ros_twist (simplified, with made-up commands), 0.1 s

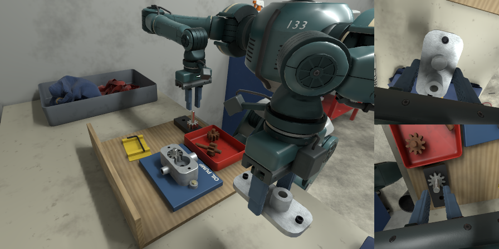R 294 -133 123, -1 0 -100, 100 1 -1, 24. L 429 278 164, 0 1 -100, -100 -1 0, 58. Base. Camera 667 398 432, -47 -72 -51, -84 54 1

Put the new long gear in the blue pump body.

right_twist: {linear: {x: -0.005, y: -0.004, z: -0.136}, angular: {x: -0.04, y: 0.05, z: 0.00}}
right_gripper: {position: 0.024}
left_twist: {linear: {x: 0.000, y: 0.000, z: 0.000}, angular: {x: 0.00, y: 0.00, z: 0.00}}
left_gripper: {position: 0.048}
cmd_vel: {linear: {x: 0.000, y: 0.000}, angular: {z: 0.00}}
